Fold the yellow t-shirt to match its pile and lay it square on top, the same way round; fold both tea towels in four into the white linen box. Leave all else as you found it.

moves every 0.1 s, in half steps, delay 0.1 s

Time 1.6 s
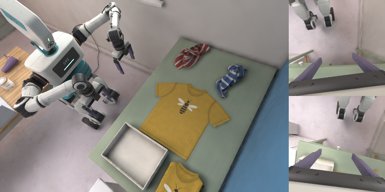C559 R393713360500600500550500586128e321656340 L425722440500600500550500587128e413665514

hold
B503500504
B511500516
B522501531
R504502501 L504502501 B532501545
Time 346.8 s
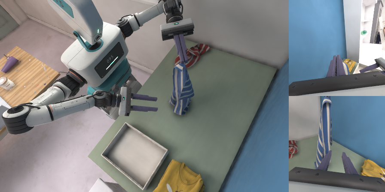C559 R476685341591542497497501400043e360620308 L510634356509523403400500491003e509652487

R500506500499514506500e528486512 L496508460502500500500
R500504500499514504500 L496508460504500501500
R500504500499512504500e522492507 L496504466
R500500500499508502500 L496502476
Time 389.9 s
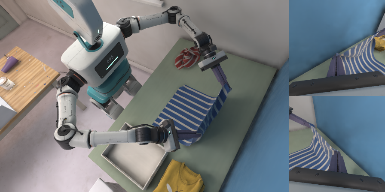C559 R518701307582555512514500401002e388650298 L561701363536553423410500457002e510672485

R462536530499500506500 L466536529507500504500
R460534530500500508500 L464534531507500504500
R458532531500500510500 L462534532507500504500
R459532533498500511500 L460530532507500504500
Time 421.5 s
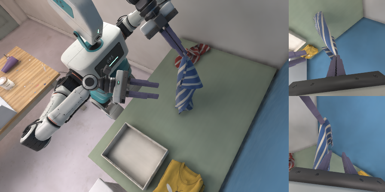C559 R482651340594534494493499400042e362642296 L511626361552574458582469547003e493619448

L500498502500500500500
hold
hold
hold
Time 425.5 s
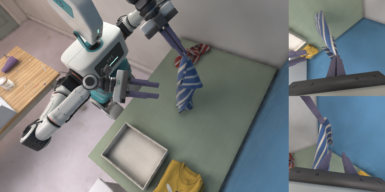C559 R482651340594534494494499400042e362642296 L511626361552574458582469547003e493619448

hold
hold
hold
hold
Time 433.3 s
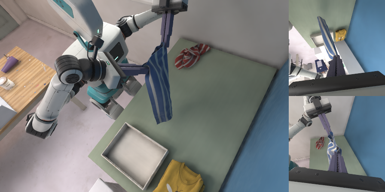C559 R475623346565564540552500415003e377629303 L493623371478561424584473453003e509643466

hold
hold
hold
R492496494 L493498496
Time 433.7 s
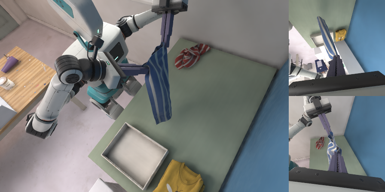C559 R475623346565564540552500415003e377629303 L493623371478561424584473453003e509643466

R485494487498500499500e481496498 L485494489
R474490479 L475490481
R467486475498502499500 L468486479498502500500
R464486472496502499500 L468488477
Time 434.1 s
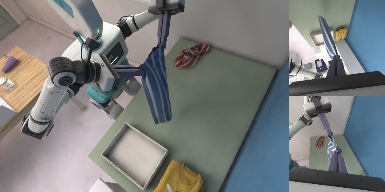C559 R470621342567564538551498414003e372628302 L488621367477561424584473453003e508641462

R464486472496502499500 L468488477
R464488472496502499500 L465488475498502500500
R465488474 L467488475
R465490474498500499500 L468488477498502500500e492488483
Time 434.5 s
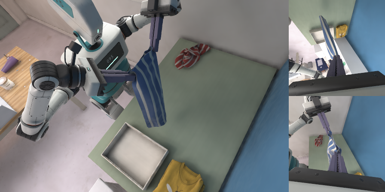C559 R462618336568565535550495413003e366629302 L481618362476560424583472452003e507638457

R465490474495502497500 L468490477e491486490
R463490474 L466490477496500501500
R463492474496502499500 L466492477
R467494473 L465494475498502500500
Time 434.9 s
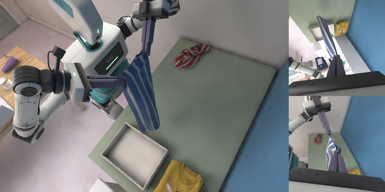C559 R454616330569564532549492413003e361631301 L474616357476559423583472452003e505635454

R465496474496502499500 L465496475499502502500
R465496475 L466496477
R463498476498502499500 L466498477496502501500
R463500474498502499500 L465500475
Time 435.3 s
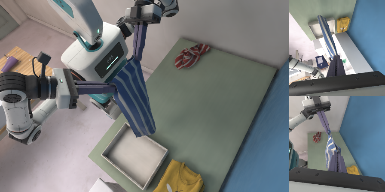C559 R446615324570564530547489412003e355633300 L466615351474557422583472452003e503634449

R462502470498504499500 L462500472499502502500
R460500469498504500500 L458500471496502501500
R456500470498504500500e470506503 L458500471496502501500
R456500470498504500500 L456502472
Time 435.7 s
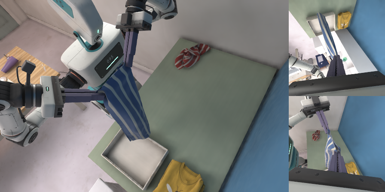C559 R437615317572564527544488411003e349636300 L457616345472555421582472451003e501632443

R455500468496502499500 L453500468497502503500
R455500466498502499500 L453500468
R455500468498504500500 L455500468496502501500e482488478
R456500470498504500500 L456500470e483486479
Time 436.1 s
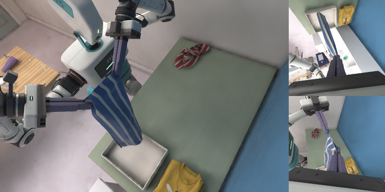C559 R427615310573564524542486410003e344638300 L447616338471553421582472450003e497630437

R456500470498504500500 L456500472497500503500
R458502469498504500500 L458500471497502503500
R460502473498504499500 L460502471
R461502474496504499500 L461502474496502501500
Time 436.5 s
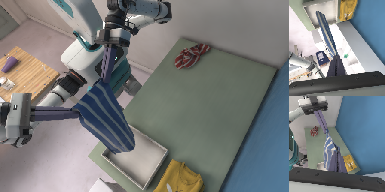C559 R418616303574564521540485409003e339641301 L437616331469552420582472450003e493628431

R463500476 L464502478
R469500481498504500500 L469500481497502503500
R471502482498504500500 L471500482497502503500
R476502485498504499500 L476502485
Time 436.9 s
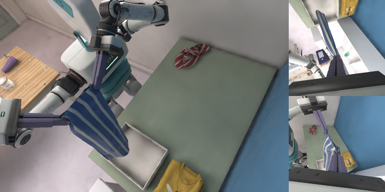C559 R410616299574565518537483409003e337642301 L430616326467549419582472450003e490628427

R479502491498504499500 L479502491496502501500
R485502496498504500500 L486502495
R491502498498504500500 L491504498
R494506499499500502500 L492506502
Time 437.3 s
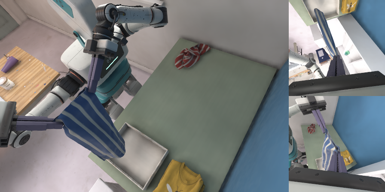C559 R407616297575565515534481408003e335644301 L426617325467548419581471450003e489629426

R494510501499498502500 L495510503
R497516503499498502500 L499516502
R497520503497498503500 L497522503502500500500e505504505
R497526503497496505500 L497526503e505504505
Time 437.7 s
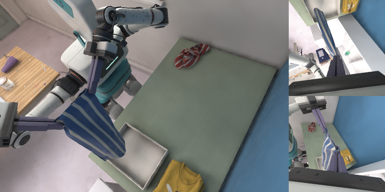C559 R406620298573566515536481409003e333645301 L425620325467548419581471449003e490629426

R496528501 L497526503502500500500e507508502
R498530500499498504500 L500530500e508512500
R496530501499498504500 L498532500502500500500e508512500
R499526502499498502500 L499526502e506510501
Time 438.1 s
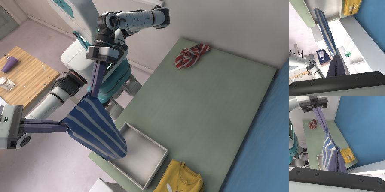C559 R405626298571569516539481410003e331649302 L425627326467549419581472449003e492632427

R500518500 L499518502502502500500e504506501
R500508500 L500510500e502502500
hold
hold
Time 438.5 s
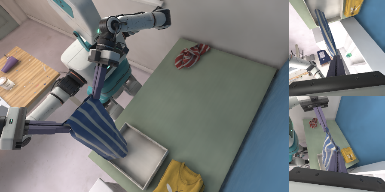C559 R405629298570569516539481410003e330651302 L425629326467550420581472448003e492633427

hold
hold
hold
R500500500
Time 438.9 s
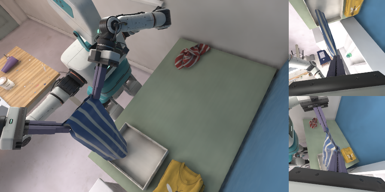C559 R405629298570569516539481410003e330651302 L425629326467550420581472448003e492633427

hold
hold
hold
hold
R500500500500496502500
